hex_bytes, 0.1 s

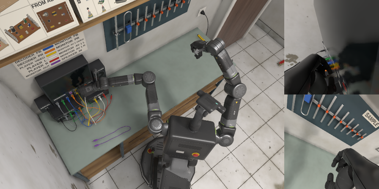R 395 1075 828, 0 100 0, -37 0 93, 8, tips 18 31 106, 18 64 108, 7 43 74, -10 40 66, -22 39 60. L -356 1418 729, -46 84 28, 80 26 53, 0, tips 16 -36 106, 18 -57 108, 7 -45 63, -10 -43 56, -22 -41 51. Base. Camera 1604, 6 89 45, 100 -6 0

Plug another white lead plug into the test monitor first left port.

800800800800800800E9A80080080080080080080080080080080080080080080080F7FF80A800800800FFF7E97FF7F5800800800800800800800800800800800800800800800
